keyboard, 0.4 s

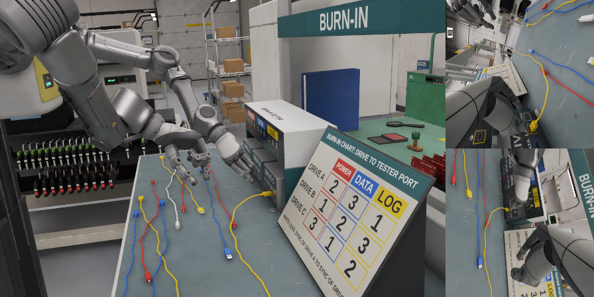R -79 315 862, 41 82 -40, 70 0 71, 12, tips 15 31 134, 16 70 136, 7 47 81, -11 44 71. L 48 420 1117, 58 81 6, -15 3 99, 11, tips 15 -31 134, 16 -70 135, 7 -46 77, -11 -43 70. Base. Camera 523, -2 28 96, 100 7 0

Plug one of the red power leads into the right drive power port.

R> x1 L> a9 r9 w11 i1 q1 z4 thumb 0 1 0 index 0 -3 0 middle 0 -1 2
